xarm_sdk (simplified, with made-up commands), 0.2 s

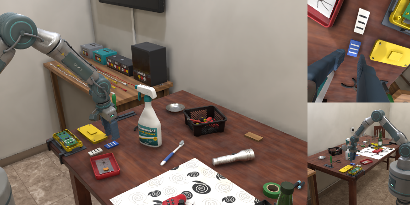R 474 -409 56, 16 -3 -99, 72 69 10, 37. Base. Camera -763 -755 780, 90 11 -42, 9 -99 -5
arm.set_servo_cartesian([473.8, -408.8, 55.8, 174.5, 7.9, 133.2])
arm.set_gripper_position(354)
base.move(0.0, 0.0, 0.0)

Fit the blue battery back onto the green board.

arm.set_servo_cartesian([472.7, -407.9, 38.0, 174.9, 8.1, 133.3])
base.move(0.0, 0.1, 0.0)
